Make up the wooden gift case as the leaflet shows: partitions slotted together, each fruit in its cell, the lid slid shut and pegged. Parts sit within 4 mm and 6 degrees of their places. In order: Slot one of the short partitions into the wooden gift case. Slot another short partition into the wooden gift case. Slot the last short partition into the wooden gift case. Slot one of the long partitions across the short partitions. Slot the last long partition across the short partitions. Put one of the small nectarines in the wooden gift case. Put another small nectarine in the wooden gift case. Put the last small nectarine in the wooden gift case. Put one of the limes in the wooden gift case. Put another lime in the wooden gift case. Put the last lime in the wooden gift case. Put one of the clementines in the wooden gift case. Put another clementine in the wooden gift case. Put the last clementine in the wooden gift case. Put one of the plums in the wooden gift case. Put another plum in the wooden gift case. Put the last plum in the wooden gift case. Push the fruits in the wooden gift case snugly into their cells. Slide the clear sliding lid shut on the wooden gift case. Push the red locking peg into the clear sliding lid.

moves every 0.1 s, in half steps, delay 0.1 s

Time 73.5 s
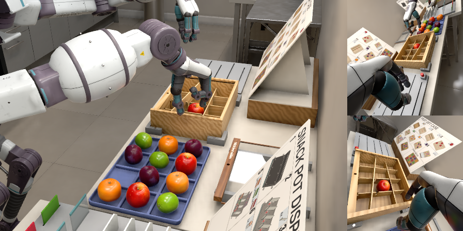C530 R510634492500600500583500555034t521520653i521596655m509554592e392599425 L510627613499600500455500589015t522460653i534424655m509424654e418613700

R486502385500490500500e460506465
R485506389500490502500e462502469
R485514393500490502500e470510476
R486526411500492502500e473518480
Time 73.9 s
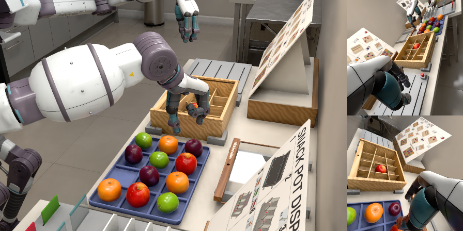C530 R507635468501600500578500562034t521520653i521596655m509554592e383601417 L510627613499600500455500589015t522460653i534424655m509424654e418613700

R492532441500494500500e481516487
R498528472
R501514490
hold
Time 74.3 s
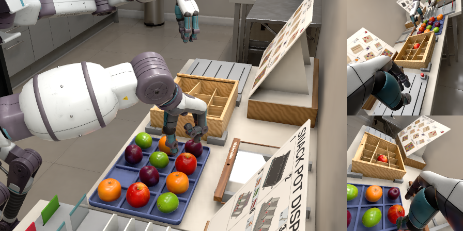C530 R506641457501600501576499565034t521520653i521596655m509554592e379604414 L510627613499600500455500589015t522460653i534424655m509424654e418613700

hold
hold
R498516502t500497500i500503500
R498532504t500494500i500506500
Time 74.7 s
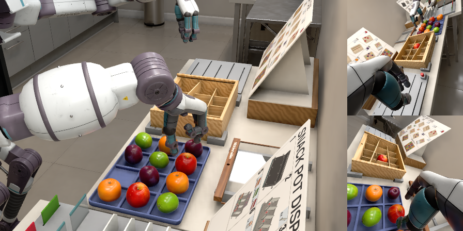C530 R506641457500600500576500565034t521520653i521596655m509554592e379604414 L510627613499600500455500589015t522460653i534424655m509424654e418613700

R496546502
R498548502
R498544502
R500530502
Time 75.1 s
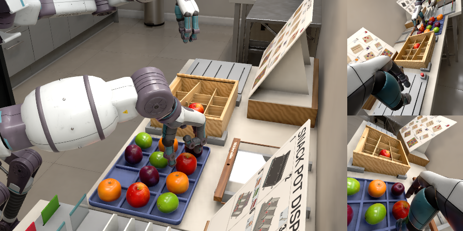C530 R505650458500600500576500565043t521515653i521601655m509554592e378609414 L510627613499600500455500589015t522460653i534424655m509424654e418613700

R500516500
hold
hold
Rt500503500i500498500
Rt500507500i500495500
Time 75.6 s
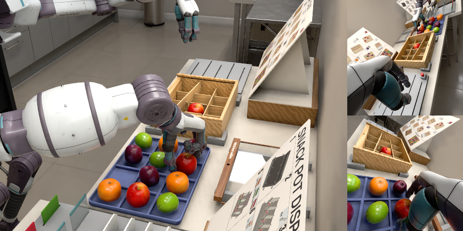C530 R505653458500600500576500565043t521515653i521601655m509554592e378611414 L510627613499600500455500589015t522460653i534424655m509424654e418613700

hold
Ri500495500
Rt500503500i500495500
Rt500503500i500495500
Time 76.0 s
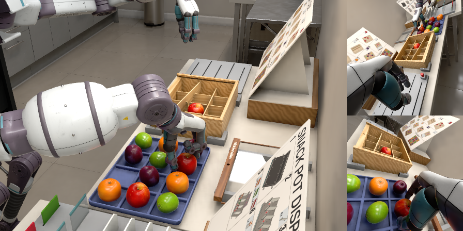C530 R505653458500600500576500565033t521521653i521596655m509554592e378611414 L510627613499600500455500589015t522460653i534424655m509424654e418613700

Ri501495500
Rt500503500i500499500
Rt500504500
Rt501503500i501495500
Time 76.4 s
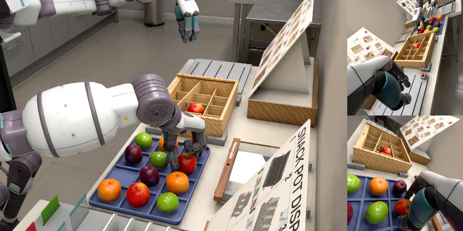C530 R505653458500600500576500565030t521524653i522593655m509554592e378611414 L510627613499600500455500589015t522460653i534424655m509424654e418613700

Rt501506499i501490498m500500497
Rt501510499i502486498m500499496
Rt501510498i501488498
Rt501512498i501489498m500500496
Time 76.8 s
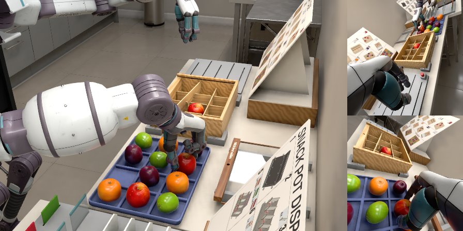C530 R505653458500600500576500565027t521524653i522589654m509554589e378611414 L510627613499600500455500589015t522460653i534424655m509424654e418613700

Rt501512498i501489498m500500496
Rm500500496
Rm500500496
hold
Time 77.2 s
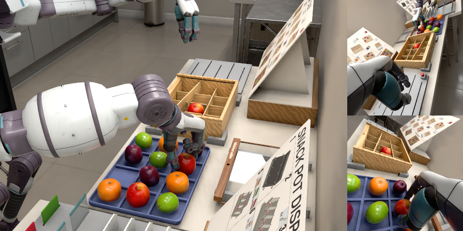C530 R505653458500600500576500565026t521525653i522589654m509554585e378611414 L510627613499600500455500589015t522460653i534424655m509424654e418613700

Rm500500496
R500498500
R500488500
R500478500m500501498
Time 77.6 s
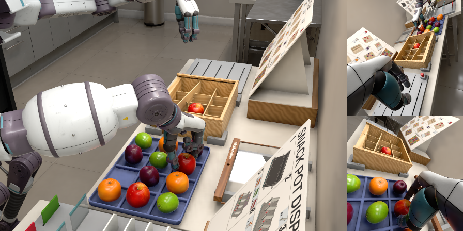C530 R505653458500600500576500565026t521525653i522589654m509554580e378611414 L510627613499600500455500589015t522460653i534424655m509424654e418613700

R500466502e500478498
R500458502
R502436504
R505420512500498502500
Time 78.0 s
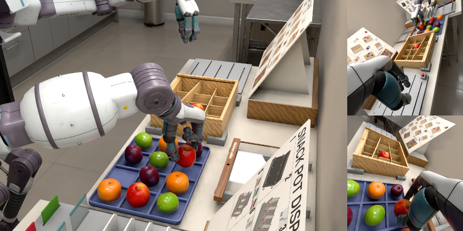C530 R505645458500600500576500565026t521525653i522589654m509555579e378607414 L510627613499600500455500589015t522460653i534424655m509424654e418613700

R515426541500494502500
R527448570500490500500e546470535
R536478593500488500500e555480546
R539492599500488500500e557490552
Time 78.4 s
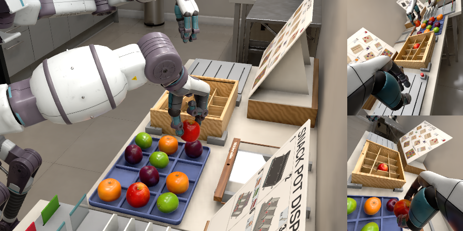C530 R509632468500600500573500569026t521525653i522589654m509555579e385601418 L510627613499600500455500589015t522460653i534424655m509424654e418613700

R539500601500488500500e560498558
R539500601500488500500e558496562
R539500601500488498500e558494564
R539498601500486498500
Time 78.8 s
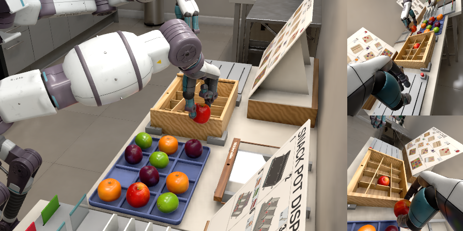C530 R517632490499600500566500575026t521525653i522589654m509555579e397599431 L510627613499600500455500589015t522460653i534424655m509424654e418613699

R539500601498486500500
R539500601500488500500
R539500601500488498500e551492582
R537500601500488498500e548486585
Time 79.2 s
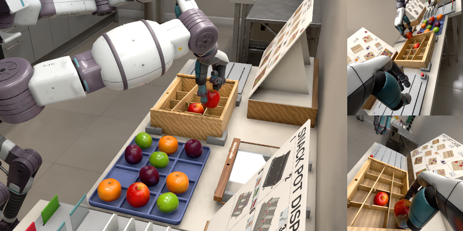C530 R526632511499600500559500581026t521525653i522589654m509555579e409599447 L510627613499600500455500589015t522460653i534424655m509424654e418613699

R537498599500488498500e544488591
R534500590500488498500e540492591
R527498570500490498500e529492574
R519500547498494498500
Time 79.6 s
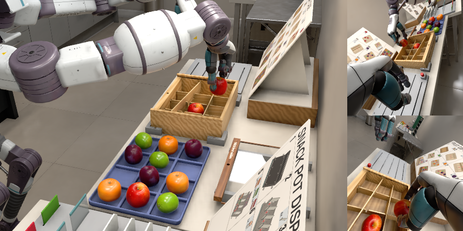C530 R533632531499600500551500586026t521525653i522589654m509555579e419597467 L510627613499600500455500589015t522460653i534424655m509424654e418613700

R508498523
R502498506
hold
hold
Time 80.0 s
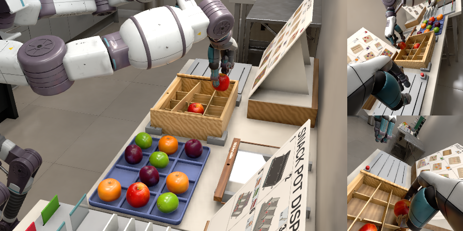C530 R535632535500600500549500587026t521525653i522589654m509555579e421595474 L510627613499600500455500589015t522460653i534424655m509424654e418613699

R500518502
R502534504
R502546504
R502546502
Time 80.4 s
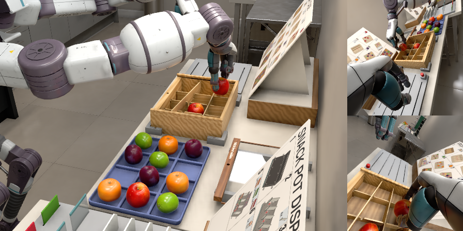C530 R535636536500600500549500587026t521525653i522589654m509555579e421598473 L510627613499600500455500589015t522460653i534424655m509424654e418613700

R500544502
R500538500
R500532500
R500526500e498508498
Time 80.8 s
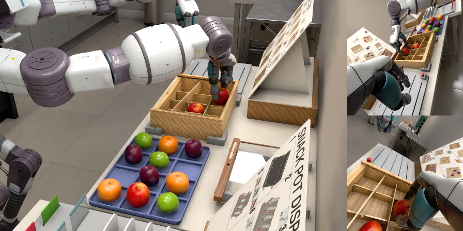C530 R535646536500600500549500587026t521525653i522589654m509555579e421603473 L510627613499600500455500589015t522460653i534424655m509424654e418613700

R500514500
hold
hold
hold
Rt498494500i499505500m500501500
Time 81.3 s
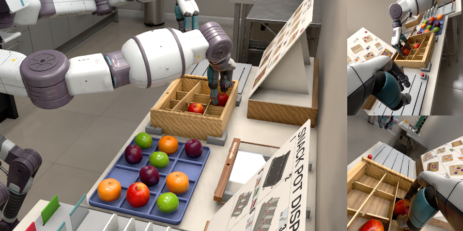C530 R535648536500600500549500587026t521525653i522589654m509555579e421604473 L510627613499600500455500589015t522460653i534424655m509424654e418613700

Rt498491500
Rt498490500
Rt499495500i501504500
Rt500501500i502502500
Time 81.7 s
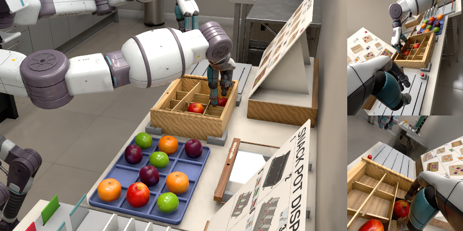C530 R535648536500600500549500587037t520517653i522593654m509556579e421604473 L510627613499600500455500589015t522460653i534424655m509424654e418613700

Rt500503500i502501500
Rt500503500i502500500
Ri502500500
Ri502500500
Ri502500500
Ri502500500
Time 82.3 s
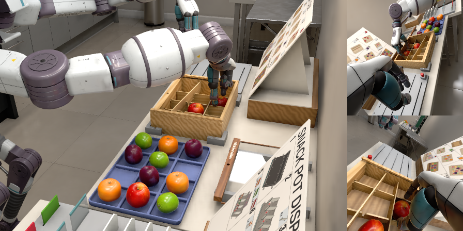C530 R535648536500600500549500587035t520520653i525595654m509556579e421604473 L510627613499600500455500589015t522460653i534424655m509424654e418613700

Ri502500500
R500496500t502502500i495501500m500499514
R500476500i495502500
R498452498t502506500i496497500m500499510
R489436479504502502500t501500500i499499500m499500504
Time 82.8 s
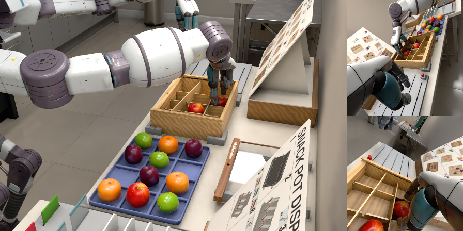C530 R535646536500600500549500587034t521521653i523596654m509554589e421604473 L510627613499600500455500589015t522460653i534424655m509424654e418613700

R479436454506504506500t501503500i500497500m500500501
R467458424507508509500t500498500i499501500m500500501e475488430
R460484405511510511500e464502413
R455500393513512513500e458516409
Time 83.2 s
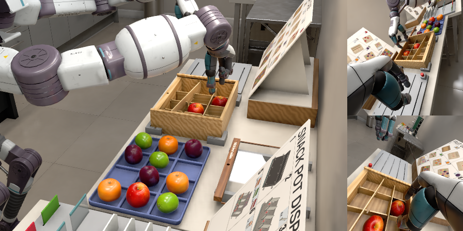C530 R531634528497600503552499585030t522523653i522594654m509554593e418599465 L510627613499600500455500589015t522460653i534424655m509424654e418613700

R453502393513512515500e454518415
R453502395511512515500e453520423
R451502396511512515500e453518427
R453502395511512513500e451514431
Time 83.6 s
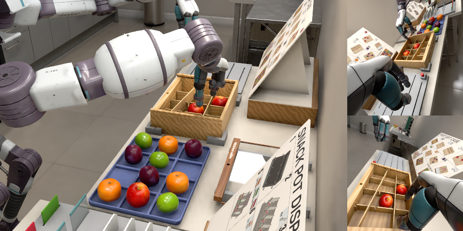C530 R521634506489599512560497580033t521522653i521595654m509554593e408603446 L510627613499600500455500589015t522460653i534424655m509424654e418613700

R453502393511510513500e450512437
R453504395513510513500e452512441
R451504394513512515500
R453502395511512515500
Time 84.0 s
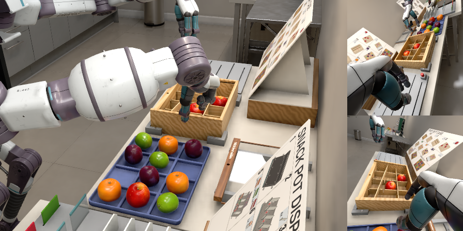C530 R511634484482596521566496575033t521521653i521595654m509554593e398605432 L510627613499600500455500589015t522460653i534424655m509424654e418613700

R453500395511512513500
R453502397511512513500e455504457
R451502394511510513500e457500461
R453500397511510513500e460502467
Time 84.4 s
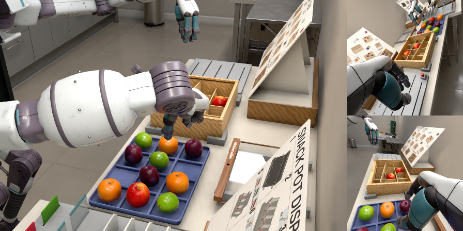C530 R500635462476592531573496568033t521521653i521595654m509554593e387608421 L510627613499600500455500589015t522460653i534424655m509424654e418614700

R453504397511512513500e462500467
R453504397511512513500
R453506395511512513500
R455518401511510513500
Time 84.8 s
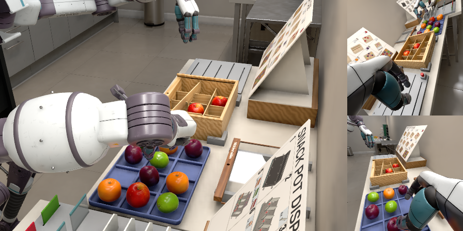C530 R490634440471587541579497561033t521521653i521595654m509554593e378608414 L510627613499600500455500589015t522460653i534424655m509424654e418613700

R460532413509508513500
R472540440505506508500
R486538471e492508495
R497524492500500502500
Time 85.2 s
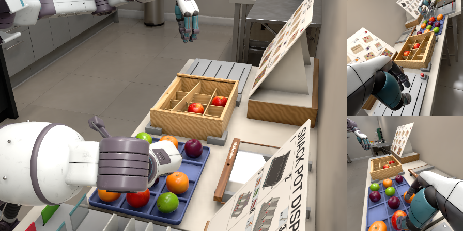C530 R482640423468581549583499555033t521521653i521595654m509554593e373611411 L510627613499600500455500589015t522460653i534424655m509424654e418613700

R500506498
hold
hold
R493514508t500498500i500502500
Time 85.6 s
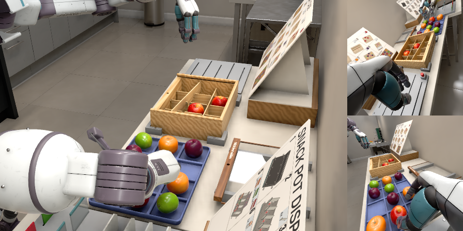C530 R481643421467581549583500555033t521521653i521595654m509554593e373612411 L510627613499600500455500589015t522460653i534424655m509424654e418613700

R489528513t500495500i500505500
R485540515t500493500i500507500
R485544517
R487540515
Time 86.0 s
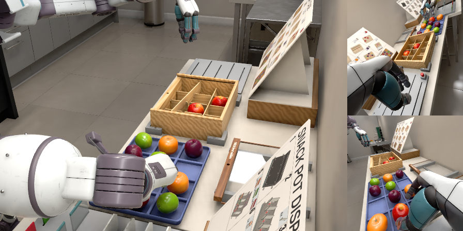C530 R480648424467581549583500556039t521517653i521599655m509554593e370615409 L510627613499600500455500589015t522460653i534424655m509424654e418613700

R493528512
R498512506
hold
hold
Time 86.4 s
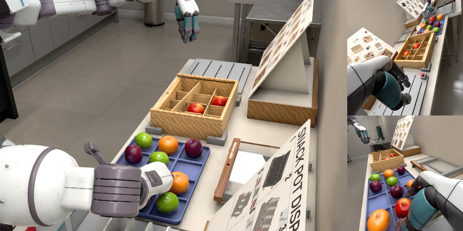C530 R478654426467581549583500555043t521515653i521602654m509554593e367619408 L510627613499600500455500589015t522460653i534424655m509424654e418613700

hold
Rt500506500i500496500
Rt500507500i500495500
Ri500495500
Rt500504500i500495500
Rt500503500i500495500
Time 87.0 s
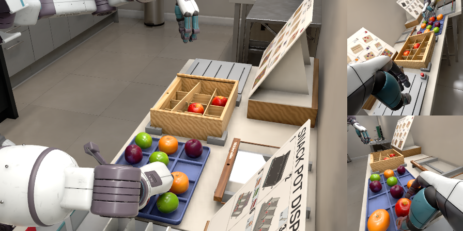C530 R478654426467581549583500555035t521521653i521597655m509554593e367619408 L510627613499600500455500589015t522460653i534424655m509424654e418613700

Rt500503500i500495500
Rt500503500i500495500
Rt500503500i500501500
Rt500501500i500498500
Rt501505499i501494499m500500498
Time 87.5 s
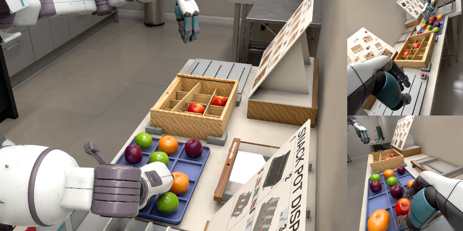C530 R478654426467581549583500555030t521524653i522593655m509554593e367619408 L510627613499600500455500589015t522460653i534424655m509424654e418613700

Rt501509499i501488499m500499496
Rt501510498i502488498
Rt501512498i502488498m500500496
Ri502488498m500500496
Ri501489498m500500496
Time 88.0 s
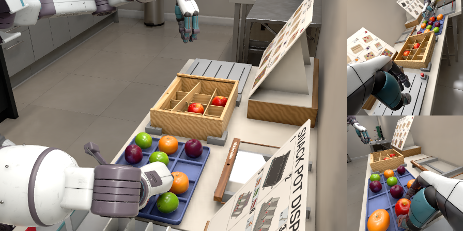C530 R478654426467581549583500555026t521525653i522590654m509553589e367619408 L510627613499600500455500589015t522460653i534424655m509424654e418613700

Rm500500496
hold
Rm500500496
hold
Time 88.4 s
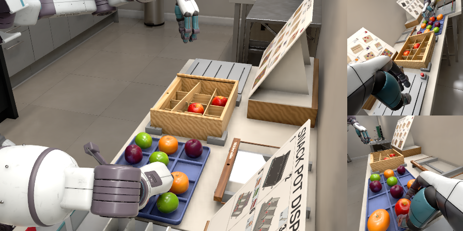C530 R478654426467581549583500555026t521526653i522589654m509554584e367619408 L510627613499600500455500589015t522460653i534424655m509424654e418613700

R500494500m500501497
R500484500
R500470500e498482496
R500460500m500501498
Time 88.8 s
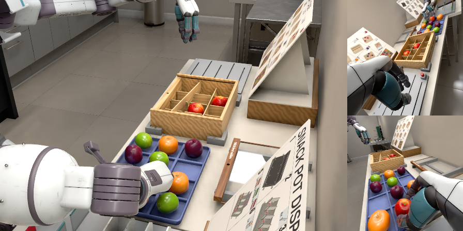C530 R478653426467581549583500555026t521526653i522589654m509554580e367618408 L510627613499600500455500589015t522460653i534424655m509424654e418613700

R500442502
R501420508
R508416531500502500500
R518436567e504476500
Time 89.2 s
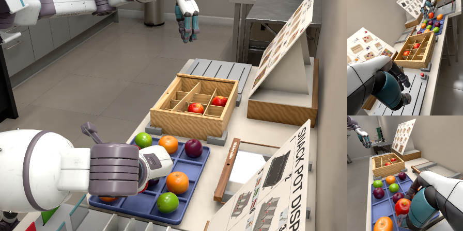C530 R478641427467581549583500555026t521526653i522589654m509555578e367613407 L510627613499600500455500589015t522460653i534424655m509424654e418613700

R524468594500504500500e506488500
R529488606500504500500
R529500608500504500500
R529502608502504500500e517512513
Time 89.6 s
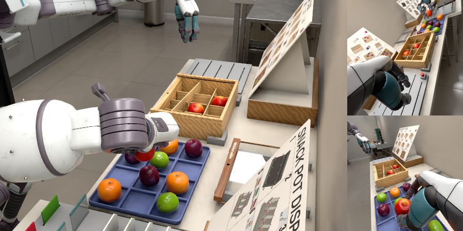C530 R482632444469581549585500553026t521526653i522589654m509555578e369610408 L510627613499600500455500589015t522460653i534424655m509424654e418613700

R527500608502506500500e519506513
R527500610e521502515
R527500610500504498500
R529500610500506498500
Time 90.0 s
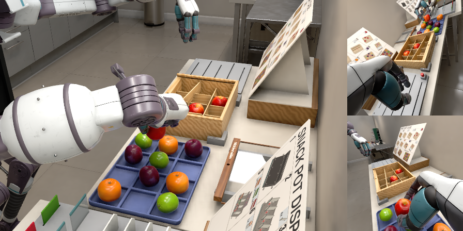C530 R488632467469581550586501551026t521526653i522589654m509555578e374612411 L510627613499600500455500589015t522460653i534424655m509424654e418613700

R529500610 L500500500
R527500608502504500500e536500528
R527500608502506500500e536496528
R527498608500506498500e536496530
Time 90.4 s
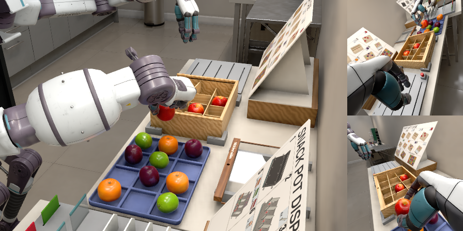C530 R494632491471581551587501549026t521526653i522589654m509555578e381613417 L510627613499600500455500589015t522460653i534424655m509424654e418613700

R527500610500504498500e542498537
R529498610500504498500e543496541
R529500608500506500500e543494543
R527500608500506500500e545494547
